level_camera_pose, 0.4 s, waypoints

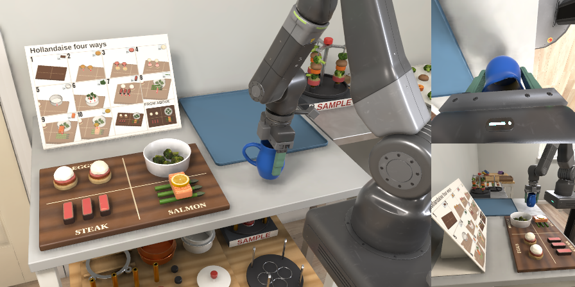R 159 623 865, -6 100 -2, 27 0 -96, 75. Base. Camera 696, 1 55 83, 100 -3 0
R540656466494600498527500404075 B500500500

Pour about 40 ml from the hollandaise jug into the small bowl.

R524645468494600498531500405065
